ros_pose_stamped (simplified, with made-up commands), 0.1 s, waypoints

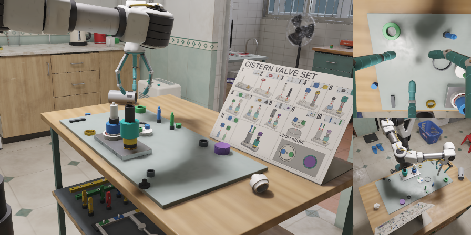R 580 14 921, -2 -1 -100, -60 -80 2, 72, tips 0 -42 199, 37 21 199, -37 22 199. Base. Camera -203 -1025 1240, 66 68 -31, 72 -69 3
pose: {position: {x: 0.5800, y: 0.0139, z: 0.9208}, orientation: {x: 0.948, y: -0.319, z: -0.007, w: 0.006}}
gripper: {position: 0.0725}
thumb: {thumb_x: 0.0000, thumb_y: -0.0422, thumb_z: 0.1988}
index: {index_x: 0.0369, index_y: 0.0213, index_z: 0.1992}
middle: {middle_x: -0.0372, middle_y: 0.0217, middle_z: 0.1992}
base: {forward: 0.0000, left: 0.0000, turn_left: 0.000}

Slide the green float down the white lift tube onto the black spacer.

pose: {position: {x: 0.6318, y: 0.0537, z: 0.8895}, orientation: {x: 0.948, y: -0.319, z: -0.001, w: 0.005}}
gripper: {position: 0.0729}
thumb: {thumb_x: 0.0000, thumb_y: -0.0419, thumb_z: 0.1988}
index: {index_x: 0.0369, index_y: 0.0211, index_z: 0.1993}
middle: {middle_x: -0.0375, middle_y: 0.0218, middle_z: 0.1992}
base: {forward: 0.0000, left: 0.0004, turn_left: 0.000}
